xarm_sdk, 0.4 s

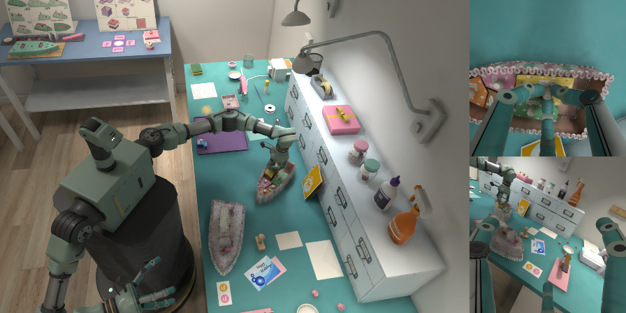R 400 -216 275, 57 82 -7, 81 -58 -12, 142, tips 0 -82 147, 71 41 147, -71 41 147. L 485 543 71, -13 1 -99, -51 86 8, 10, tips 0 13 146, 12 -6 146, -11 -6 146. Base. Camera 717 -453 1304, -27 59 -76, 90 44 3
right.set_servo_cartesian([400.1, -215.9, 274.8, -120.7, -82.0, -4.6])
right.set_gripper_position(850)
right.move_thumb(0.0, -81.8, 146.7)
right.move_index(70.7, 40.8, 146.7)
right.move_middle(-70.7, 40.8, 146.7)
left.set_servo_cartesian([485.5, 543.2, 71.4, 175.5, -6.2, -148.9])
left.set_gripper_position(59)
left.move_thumb(0.0, 12.8, 145.7)
left.move_index(12.0, -6.4, 145.6)
left.move_middle(-10.7, -6.2, 145.8)
base.move(0.0, 0.0, 0.0)

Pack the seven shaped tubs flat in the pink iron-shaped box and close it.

right.set_servo_cartesian([400.2, -216.2, 275.1, -120.5, -82.1, -4.8])
left.set_servo_cartesian([482.7, 538.0, 53.9, 175.6, -6.2, -148.9])
left.set_gripper_position(0)
left.move_thumb(0.0, 3.7, 141.3)
left.move_index(1.5, 0.3, 140.0)
left.move_middle(0.4, 0.8, 139.5)
base.move(0.1, -0.1, 0.0)
